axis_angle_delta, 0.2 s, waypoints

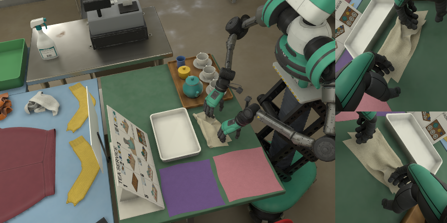R 369 -76 30, -14 -5 -99, 90 41 -15, 43, tips 15 18 124, 21 76 125, 4 76 125, -13 76 121, -28 78 109. L 355 91 29, -12 7 -99, -90 40 13, 42, tips 15 -18 125, 21 -75 125, 4 -75 125, -12 -76 121, -28 -78 109. Base. Camera 778 996 1282, -10 -67 -73, -97 22 -7

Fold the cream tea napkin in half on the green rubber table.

right position: 0.0 0.0 -0.1; gripper: 4.3; thumb: 0.0 0.0 0.0; index: 0.1 0.0 0.0; middle: 0.0 0.0 0.0; ring: 0.0 0.0 0.1; little: 0.0 0.0 0.0
left position: 0.0 0.0 -0.1; gripper: 4.1; thumb: 0.0 0.0 0.0; index: 0.1 0.0 0.0; middle: 0.0 0.0 0.0; ring: 0.0 0.0 0.0; little: 0.0 0.0 0.0
base: 0.0 0.0 0.0
